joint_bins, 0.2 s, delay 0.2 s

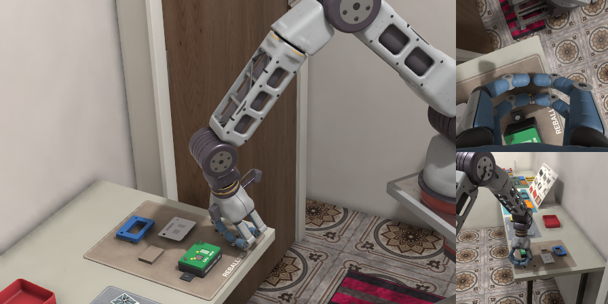R joints 10 39 102 -8 53 -110, 793 -111 12, -27 -7 -96, -27 96 1, 4, tips 18 -10 129, 18 9 129, -18 11 130, -18 -12 130. Torso joints 343. Camera 1392 1053 970, -38 -78 -49, -89 46 -4

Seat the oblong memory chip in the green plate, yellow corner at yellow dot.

128 126 127 130 131 131 8 128 128 128 128 128 128 128 128 128 128 128 128 128
